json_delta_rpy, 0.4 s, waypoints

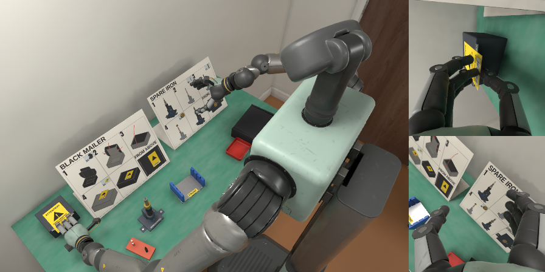R 562 -193 336, 71 35 -61, 62 -71 32, 104, tips 0 -62 145, 23 60 146, 0 61 147, -23 60 147. L 694 476 80, 93 -5 -37, -37 2 -93, 0, tips 0 11 146, 23 -15 147, 0 -3 144, -23 -14 147. Base. Camera -29 523 1232, 38 -50 -78, -79 -61 0

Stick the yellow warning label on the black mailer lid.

{"right": {"position": {"x": -0.6, "y": 0.0, "z": 0.3}, "grip": 0.82, "thumb": {"thumb_x": 0.0, "thumb_y": -0.4, "thumb_z": 0.0}, "index": {"index_x": 0.0, "index_y": -0.1, "index_z": 0.4}, "middle": {"middle_x": 0.0, "middle_y": 0.2, "middle_z": 0.0}, "ring": {"ring_x": 0.0, "ring_y": 0.3, "ring_z": 0.0}}, "left": {"position": {"x": -2.8, "y": 0.4, "z": 12.0}, "rotation": {"roll": 0.0, "pitch": 0.1, "yaw": 0.0}, "thumb": {"thumb_x": 0.0, "thumb_y": -11.8, "thumb_z": -5.2}, "index": {"index_x": 0.0, "index_y": 0.1, "index_z": 0.0}, "middle": {"middle_x": 0.0, "middle_y": 11.6, "middle_z": -6.6}, "ring": {"ring_x": 0.0, "ring_y": 0.1, "ring_z": 0.0}}, "base": {"forward": 0.2, "left": 0.6, "turn_left": 0.0}}
